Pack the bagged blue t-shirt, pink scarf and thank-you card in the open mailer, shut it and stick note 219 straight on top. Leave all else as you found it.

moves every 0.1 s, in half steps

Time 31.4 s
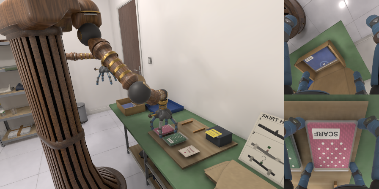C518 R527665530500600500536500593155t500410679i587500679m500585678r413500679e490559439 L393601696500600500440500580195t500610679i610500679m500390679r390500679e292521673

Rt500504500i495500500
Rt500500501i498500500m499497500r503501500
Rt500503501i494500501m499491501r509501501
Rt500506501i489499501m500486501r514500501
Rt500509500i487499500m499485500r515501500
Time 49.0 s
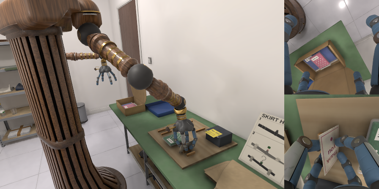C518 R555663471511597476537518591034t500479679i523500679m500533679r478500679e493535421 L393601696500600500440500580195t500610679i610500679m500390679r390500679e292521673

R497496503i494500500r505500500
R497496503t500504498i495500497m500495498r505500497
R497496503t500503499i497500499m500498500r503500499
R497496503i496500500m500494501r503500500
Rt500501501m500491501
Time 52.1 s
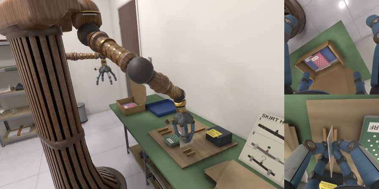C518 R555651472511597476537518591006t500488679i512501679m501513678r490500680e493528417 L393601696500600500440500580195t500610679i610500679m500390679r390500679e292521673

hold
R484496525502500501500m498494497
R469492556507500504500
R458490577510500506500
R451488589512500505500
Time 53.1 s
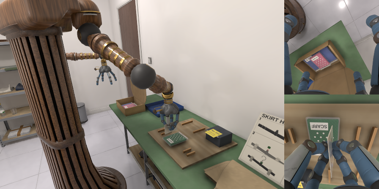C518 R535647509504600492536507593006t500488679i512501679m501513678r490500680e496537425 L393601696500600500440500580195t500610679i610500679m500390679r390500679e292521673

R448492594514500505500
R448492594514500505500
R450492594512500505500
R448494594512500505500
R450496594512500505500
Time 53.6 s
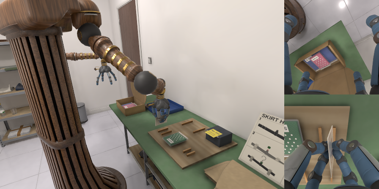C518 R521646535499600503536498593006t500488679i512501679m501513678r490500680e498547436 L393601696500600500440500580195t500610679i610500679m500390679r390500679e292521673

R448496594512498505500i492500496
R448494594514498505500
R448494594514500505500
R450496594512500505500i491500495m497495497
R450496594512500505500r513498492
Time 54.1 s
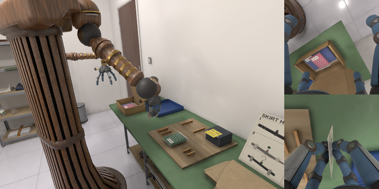C518 R508645562494599513536490593006t500488679i512501679m501514678r490500680e499558450 L393601696500600500440500580195t500610679i610500679m500390679r390500679e292521673

R448496594512500505500e502534562
R448496594514500505500e500532564
R450496592514500505500
R450496592514500505500
R448498594514500505500
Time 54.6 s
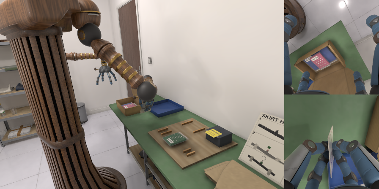C518 R494644588489597524536482591006t500488679i512501679m500514678r490500679e498567468 L393601697500600500440500580195t500610679i610500679m500390679r390500679e292521673

R450498594511500503500m498495498
R450498594511500503500
R450498594514500505500
R450498592514500505500
R452496591514500505500e483520571
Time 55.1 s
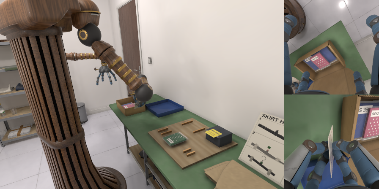C518 R480644615484593533537475589006t500488679i512501679m501514678r490500679e494575487 L393601697500600500440500580195t500610679i610500679m500390679r390500679e292521673

R450496592514500505500e486516572
R452498593514500505500e482514573
R450498594514500505500e480510573
R452498593515500502500e481506571
R452498593515502502500e481504571
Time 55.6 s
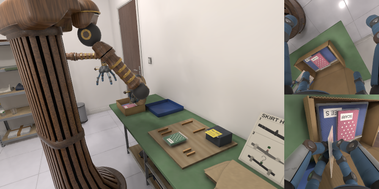C518 R466643642479588542538467587006t500488679i512501679m501514678r490500679e490578508 L393601697500600500440500580195t500610679i610500679m500390679r390500679e292521673

R452496593516502504500e482500573
R453496589516500504500e484496572
R462496574513500503500
R472496557511500503500
R487496530
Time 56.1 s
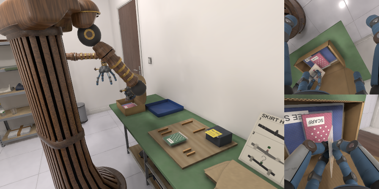C518 R454643664476583551539461583006t500488679i512501679m501514678r490500679e485577525 L393602697500600500440500580195t500610679i610500679m500390679r390500679e292521673

hold
R503496497
Rr514498492
hold
hold
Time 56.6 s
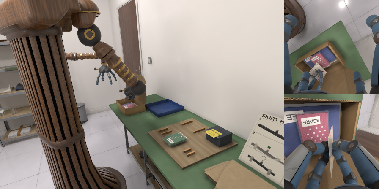C518 R454643666476582552540459582006t500488679i512501679m501514678r490500679e485577525 L393601697500600500440500580195t500610679i610500679m500390679r390500679e292521673

R503498497
hold
R503498495
hold
Ri492499496
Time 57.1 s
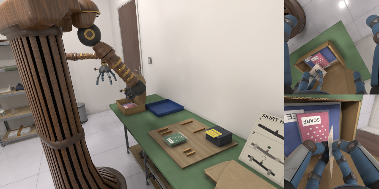C518 R454643666476582552540459582006t500488679i512501679m501514678r490500679e485577525 L393601697500600500440500580195t500610679i610500679m500390679r390500679e292521673

hold
R499514498m497495497 Lt500494500i494500500m500506500r506500500
R499540498i492499495 Lt500489500i489500500m500511500r511500500
R499552496 Lt500489500i489500500m500511500r511500500
R501548496e492502510 Lt500491500i489500500m500511500r511500500
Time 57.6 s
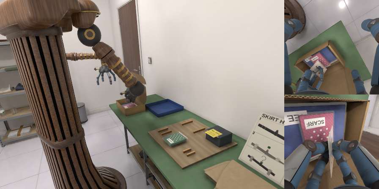C518 R454651666476582552540459582006t500488679i512501678m500514678r490500679e483579526 L393601697500600500440500580176t500598679i598500679m500402679r402500679e292521673

R501538496 Lt500494500i489500500m500511500r511500500
R501532498 Lt500495500i489500500m500511500r511500500
R499522496t500503498i496500498m499497499r507499496 Lt500494500i489500500m500511500r511500500
Rt500499500i499500500m500499500r501500500 Lt500493500i489500500m500511500r511500500
Ri501500500m500501500r499500500 Lt500492500i489500500m500511500r511500500
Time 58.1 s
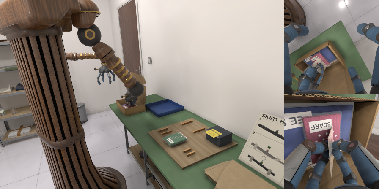C518 R454658665476582552540459582008t500487679i513501679m501514679r489500680e481579526 L393601697500600500440500580147t500587679i580500679m500420679r420500679e292521673

R501498498t500499500i502500500m500502500r499500500 Lt500492500i489500500m500511500r511500500
Rt500498499i502500499m500503499r498500499 Lt500491500i488500500m500512500r512500500
Rt500498499i503500499r498500499 Lt500491500i488500500m500512500r512500500
Rt500492500i508499500m499509500r489500499 Lt500491500i488500500m500512500r512500500
Rt500487501i514499501m499514501r484500500 Lt500491500i495500500m500505500r505500500
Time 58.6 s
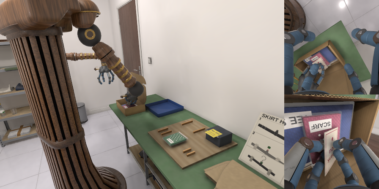C518 R454658666476582552540459582021t500480679i519501678m500521678r482500678e481579526 L393601697500600500440500580115t500573679i563500679m500437679r437500679e292521673

Rt500488500i513499501m499513501r485500500 Lt500489500i496500500m500504500r504500500
Rt500493500m500507501 Lt500489500
Lt500493499i486500498m500514498r514500498
Lt500498500i499500500m500501500r501500500
R501498496 Lt500498500i502500500m500498500r498500500
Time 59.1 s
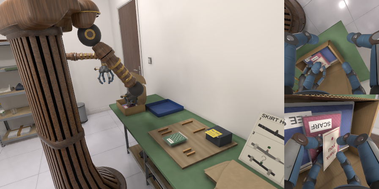C518 R454658665476582552540459582040t500471679i530500679m500530679r470500679e481579526 L393601697500600500440500580097t500561679i556500679m500444679r444500679e292521673

R502498491 Lt500499500
R505496486
R508496481
R510496477
R511496470
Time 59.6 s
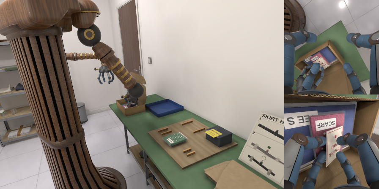C518 R456657661476582552540459582040t500471679i530500679m500530679r470500679e481581522 L393601697500600500440500580099t500560679i559500679m500441679r441500679e292521673

R512494468
R514492467e508500477
R513490472
R510488477
R504490484
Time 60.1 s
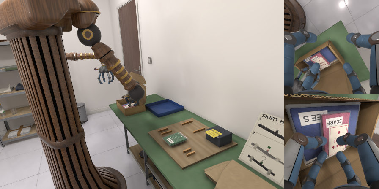C518 R459655654476582552540459582040t500471679i530500679m500530679r470500679e482582514 L393601697500600500440500580099t500560679i559500679m500441679r441500679e292521673

hold
R501496496
hold
R501498498
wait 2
L503496495
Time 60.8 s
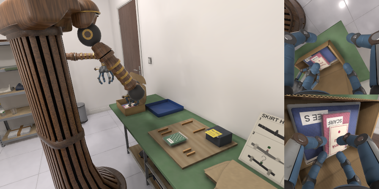C518 R459655654476582552540459582040t500471679i530500679m500530679r470500679e482582514 L393601697500600500440500580099t500560679i559500679m500441679r441500679e292521673

hold
hold
hold
R501470496 L517488502
R500440494 L539478506e539486521
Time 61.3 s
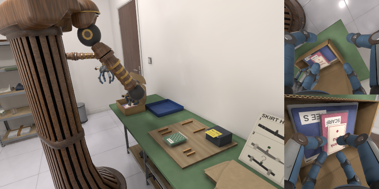C518 R459650654476582552540459582040t500471679i530500679m500530679r470500679e483582513 L396600697500600500440500580099t500560679i559500679m500441679r441500679e293521673

R507418486497498497500 L556468510e557482526
R508408477494494493500t500497500i503500500m500502500r497500500 L567462511500498500500e565484526
R511400470494494493500t500491500i508500500m500508500r492500500 L571458512e569482525
R510396468492492494500t500486500i513500500m500513500r487500500 L572458514e573480524
R512394468492490492500t500484500i517500500m500517500r483500500 L570458513e574478522
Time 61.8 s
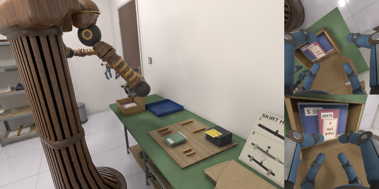C518 R462625647479586547533461586061t500459679i539500679m500539679r461500679e492576511 L414590701500600499440500580099t500560679i559500679m500441679r441500679e310516680

R512394468492490492500t500483500i518500500m500518500r482500500 L570458513502498499500e571478519
R512396468490490492500t500484500i518500500m500518500r482500500 L571458512e574478516
R515396469489490490500i512500500m500512500 L572456514e576476513
R519396470489488488500 L572458514e577474511
R524394473487486489500 L571460512
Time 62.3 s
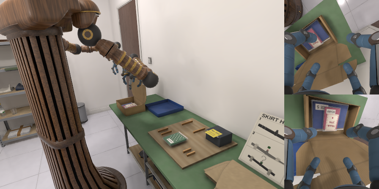C518 R467600640483591538523466591099t500441679i559500679m500559679r441500679e506562516 L432580705500600499439500579099t500560679i559500679m500441679r441500679e330509685

R527396478484484488500e559412551 L570462513502498499500
R535400483482482486500 L567468509
R540416494480480487500 L558476508501498498500
R545434505480480487500 L550482508
R550450518480480487500 L556486508
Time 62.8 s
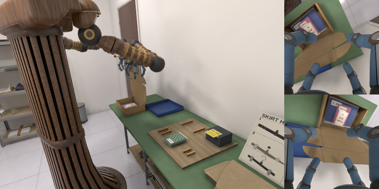C518 R479575637491598519501481598100t500440679i560500679m500560679r440500679e519539529 L451572709500600500438500578099t500560679i559500679m500441679r441500679e347504685

R560464530480480487500 L569488509502498499500
R572480545480480489500e506422571 L574494507e591486482
R579490556482482488500e497426575 L574500507e589488479
R568496553485486490500e489444567 L562500507e577494478
R549500539490490492500e485462554 L544500503501498498500e559496482
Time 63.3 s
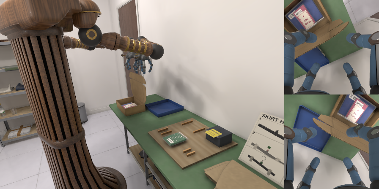C518 R497572650499600501484499599100t500440679i560500679m500560679r440500679e520520547 L470572712500600500437500578099t500560679i559500679m500441679r441500679e368501680

R524500519497494495500 L520498499e536500488
R505498503
hold
hold
hold
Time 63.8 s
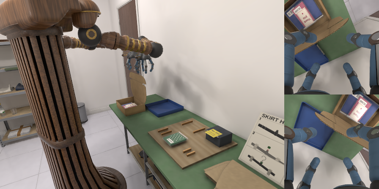C518 R499572651500600500482500598100t500440679i560500679m500560679r440500679e519518550 L471572712501600500436500577099t500560679i559500679m500441679r441500679e370501680

hold
L500500500
R498500499 L498500501
hold
hold
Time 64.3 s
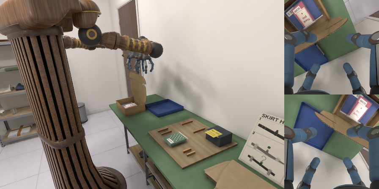C518 R499572652500600500482500598100t500440679i560500679m500560679r440500679e519518550 L471572713500600500436500577099t500560679i559500679m500441679r441500679e371501680

hold
hold
R499526496 L499526496
R497556497500502500500 L499554496
R497576497 L499576496
R499582496500504500500e485536500 L499582498500498500500e521540484
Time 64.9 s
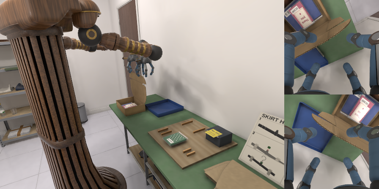C518 R499582651500600500483500599100t500440679i560500679m500560679r440500679e518524549 L471583713500600500436500577099t500560679i559500679m500441679r440500679e371507678

R499584496500506500500e485536500 L499584498500494500500e522538482
R501578496500510500500e484536500 L498576499502490499500e523538484
R500562494502520499500 L498562499502480499500
R504544493502530499500 L499544502502470499500
R503532489500534500500 L495532505500464500500
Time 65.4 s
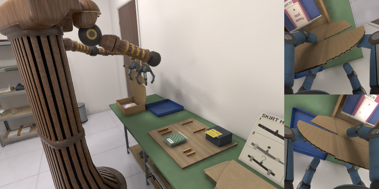C518 R500602651500600500499500600100t500440679i560500679m500560679r440500679e514533547 L471602713500600500425500567099t500560679i559500679m500441679r440500679e374516675

R501524487500536500500 L493522506500464500500
R498512486502536499500 L489512505500464500500
R496504485501536498500e496514493 L486504502502464499500
R492502484499538498500e497512495 L484502500502462499500
R490502484500538500500i498501500e493514498 L483500498499462498500i498498500e494502502
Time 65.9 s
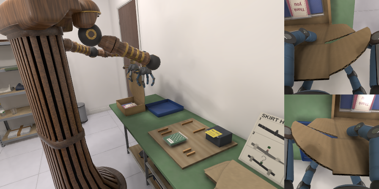C518 R500605647500600500532500595099t500441679i562498679m500560679r440500679e513539543 L468605715500600500407500538099t500559679i562502679m500441679r440500679e372519675

R486500487500538500500i497502500 L484500496499462498500i497497500
R485500491500540500500t500498500i497503500 L486500493502460499500i497496500
R484500494500540500500i497504500 L486500487500460500500i497495500
R481500497499540498500 L487500483500460500500
R476498502499540498500i499505500 L490498476500460500500i498494500
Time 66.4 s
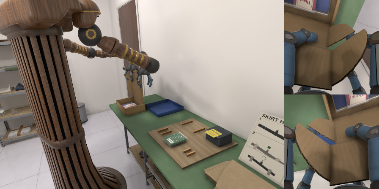C518 R496605645500600500562500578099t500441678i559497679m500560679r440500679e511544541 L464605714500600500400500504099t500559679i559503679m500441679r440500679e367520676

R473498509500536500500i500506500e485506521 L492498471500464500500i499494500
R474498517502526499500t500497501 L497498466499474498500t500502501i500494500
R476496521506514498500 L503496464497486495500i501494500e494506500
R480494518512496497500i501505500 L504494470495504489500i502494500
R485490512517480493500 L504490476493520483500i503495500
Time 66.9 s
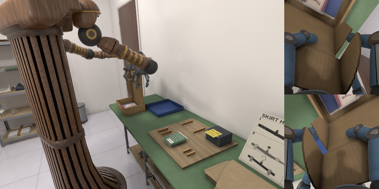C518 R491605649501600504574496567101t500440679i558501679m500560679r440500679e508546544 L464605708504600499401504488100t500560679i557499679m500441679r440500679e361523677

R488488509519472493500i502503500 L503490479491528482500t500501500
R487488507519470495500i502501500 L501490481491530482500i502498500
R487490507519468495500t500501500i501497500 L500490484493530481500t500498499i501503500
R489490505521468494500e511504472 L498490484492530479500i500504500
R489490505521470494500t500503499i500497500e513504470 L498490484491530480500t500497499
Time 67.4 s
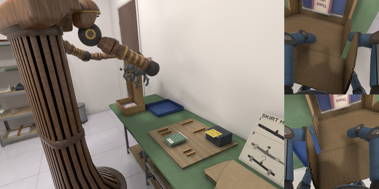C518 R488603652504597522551479584103t500437680i560501679m500560679r440500679e511547536 L464603703519597488403521516102t500563679i560498679m500441679r440500679e352527678

R488492503519470493500 L496490485491530482500t500496500i500502500
R490492501519470493500t500504499 L496490485493530481500t500496500e485512498
R489492499519470495500 L495492487492530479500e487512497
R487492499519472495500 L493492487491530482500t500496499
R484494496519472493500t500504500 L488494487493528481500
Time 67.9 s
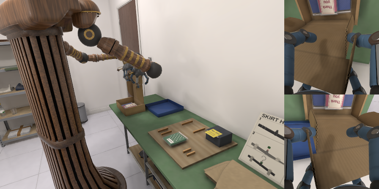C518 R485600653501592540524461589102t500439679i560500679m500560679r440500679e514550526 L463600700530592474417539541100t500560679i560500679m500441679r440500679e346531677

R472498489520478489500 L475498482496522478500
R455504479518484483500 L456504474502514475500
R439510473517492477500e488524478 L440510470506508474500
R432514470514496476500t500502500 L432514468507504473500t500498500
R432520470514498476500 L431520466509504473500e398564448
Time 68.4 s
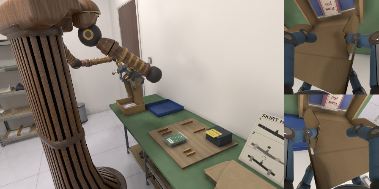C518 R475601649508585553504447585100t500441679i560500679m500560679r440500679e512556518 L454601695544585472433552552099t500559678i560500679m500440679r440500679e324545670

R434524470514498476500 L436524467509504473500e403564439
R436528469514498476500 L438528469507502473500t500499501e413566430
R438532469514498476500 L440532468507504473500
R440536470512496476500 L442536470508506475500
R442538470513494478500 L442538470507506478500
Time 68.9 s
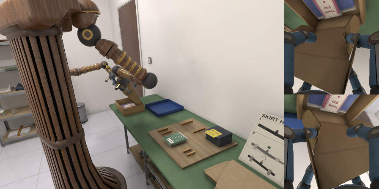C518 R456609641525572564486437577100t500441679i560500679m500560679r440500679e504565515 L435609687565572478452563561099t500559679i560500679m500440679r440500679e299563650

R445542471511494480500 L445542471507508480500
R447546473511492480500e478518504 L449546472507510480500
R450552476511490480500t500501500e484514508 L452552475507510480500
R455554477509490481500 L455554477508512481500t500499499
R461554479508490481500 L461554479506512484500e492524453
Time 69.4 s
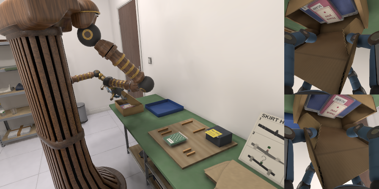C518 R443621635532560573467435568100t500440679i560500679m500560679r440500679e499570515 L422621681577560477470565570100t500560679i560500679m500440679r440500679e289575627

R471548483508492483500 L469548483507510486500e497516466
R485530490506494490500 L483530490504506491500
R495510495501498498500t500501499
L501500496t500498500
hold
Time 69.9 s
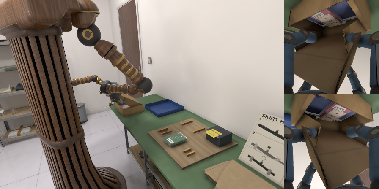C518 R439628633533555577458435564101t500440679i560500679m500560679r440500679e496571516 L418628679580554476479565573100t500560679i560500679m500440679r440500679e289578622

Rt500502500
hold
R501504496497496497500 L499502496505506503500
R498508492490490492500 L496506499512512505500
R498510492483486490500 L494510500518518506500
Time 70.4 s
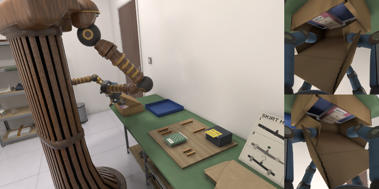C518 R438629632531558575453441565102t500440679i560500679m498561679r440500679e498570518 L417629679578558474482560578101t500560679i560500679m499439679r440500679e289577624

R498512492478482487500 L494510500523520508500t500497500
R500510492475482484500m502498500 L494510502527520509500
R497508490473484484500t500502500 L494508500530518511500t500499500
R496508491469488485500t500499500m502497500 L491508498530512513500t500501500
R492510492469494485500 L490508494532506512500t500502500m502502500
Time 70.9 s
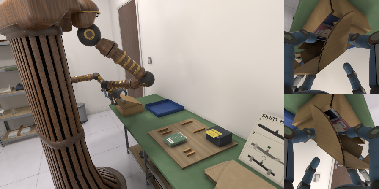C518 R437632630530570565438462568100t500442679i560500679m499561679r440500679e501564527 L415633679568570478490539592099t500558679i560500679m500439679r440500679e286573629

R487514491471502485500 L485512491532498512500m501501500
R482518488474510486500m502498500e455516555 L481516491530490511500
R478520487478518487500 L477520490525482508500e466500465
R476524486482526488500 L476524488520476505500e462496467
R474534486490532492500 L474532486511470503500e468500463
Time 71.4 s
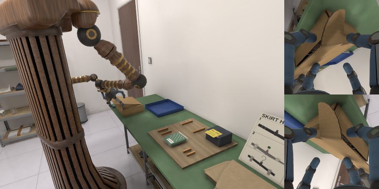C518 R432639627547578542446488583099t500440679i560500679m500559679r440500679e488570540 L409639678562578507474512596100t500560679i560500679m500440679r440500679e277572621

R474542486501534498500 L475538484501468498500e477504459
R478548487513528503500m501500500 L479546485490472492500e479492485
R485552490522518507500 L486552487481480491500e482474525
R492554494529510509500 L491554490474490488500e487458559
R495550497532504512500 L494550493471496485500e496458565
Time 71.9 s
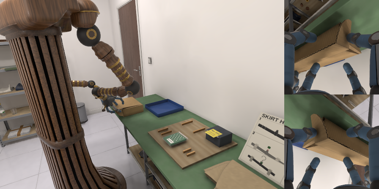C518 R428653625551573545464471589099t500440679i560500679m501559679r440500679e475579536 L405653675567574508458529586100t500560679i560500679m500440679r440500679e272568621

R499540496530500511500m499501500 L496538499473500484500e507474550
R499528496525498508500 L498528499478502487500e513494527
R499516496516498504500 L499514498487502491500e513504511
Le507504502
Rt500500501
